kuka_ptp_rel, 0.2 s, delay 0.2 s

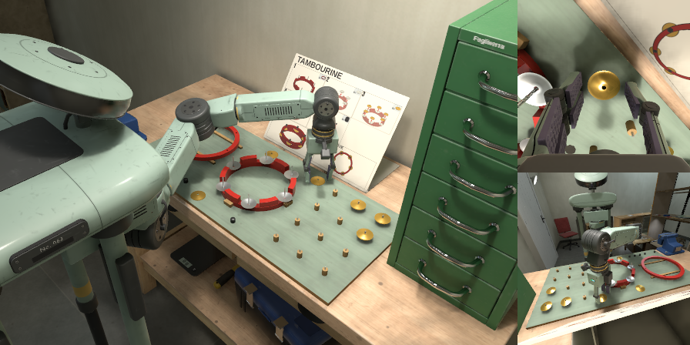R joints -34 100 82 84 80 99 82, 784 -93 36, 0 0 -100, 72 -70 0, 54. Torso joints 591. Base. Camera -160 -754 929, 57 55 -62, 70 -71 1

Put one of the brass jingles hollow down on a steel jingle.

PTP_REL {A1 -0.07, A2 -0.24, A3 0.19, A4 0.52, A5 0.60, A6 -0.25, A7 3.45}
